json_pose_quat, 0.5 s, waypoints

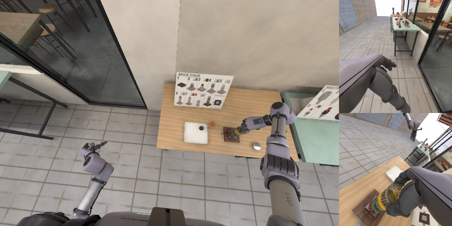R 439 -482 190, 0 0 -100, -20 98 0, 52, tips 15 12 124, 23 79 125, 5 79 125, -11 40 65, -27 38 59. L 258 476 198, 57 6 -82, 24 -97 10, 96, tips 15 12 123, 26 -105 124, 5 -106 125, -16 -106 122, -40 -102 103. Base. Camera 216 5 963, 36 3 -93, 9 -100 0
{"right": {"position": [0.439, -0.482, 0.190], "rotation": [0.001, 0.102, -0.995, 0.001], "gripper": 0.052, "thumb": [0.015, 0.012, 0.124], "index": [0.023, 0.079, 0.125], "middle": [0.005, 0.079, 0.125], "ring": [-0.011, 0.040, 0.065], "little": [-0.027, 0.038, 0.059]}, "left": {"position": [0.258, 0.476, 0.198], "rotation": [0.010, 0.945, 0.128, 0.302], "gripper": 0.096, "thumb": [0.015, 0.012, 0.123], "index": [0.026, -0.105, 0.124], "middle": [0.005, -0.106, 0.125], "ring": [-0.016, -0.106, 0.122], "little": [-0.040, -0.102, 0.103]}, "base": [0.000, 0.000, 0.000]}

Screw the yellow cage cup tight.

{"right": {"position": [0.440, -0.483, 0.189], "rotation": [-0.001, -0.178, -0.984, 0.003], "gripper": 0.035, "thumb": [0.018, 0.044, 0.118], "index": [0.022, 0.063, 0.123], "middle": [0.005, 0.064, 0.122], "ring": [-0.011, 0.040, 0.059], "little": [-0.027, 0.038, 0.055]}}
